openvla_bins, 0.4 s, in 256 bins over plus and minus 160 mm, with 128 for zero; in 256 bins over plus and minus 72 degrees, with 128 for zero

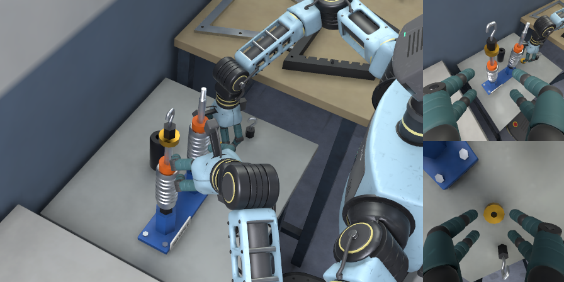R 29 -10 1544, -8 66 75, -43 -70 57, 45, tips 19 -30 131, 19 31 131, -19 31 131, -19 -31 131. L -25 40 1051, -37 -12 92, 91 -25 33, 54, tips 19 35 131, 19 -35 131, -19 -35 131, -19 35 131. Base. Camera 1897, 8 -66 -74

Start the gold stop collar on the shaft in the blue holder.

125 144 147 128 127 129 45 128 134 127 128 119 126 128 119 126 128 137 126 128 128 128 128 128 128 123 128 128 128 128 128 128 128 128 128 128 128 128 128 128 128
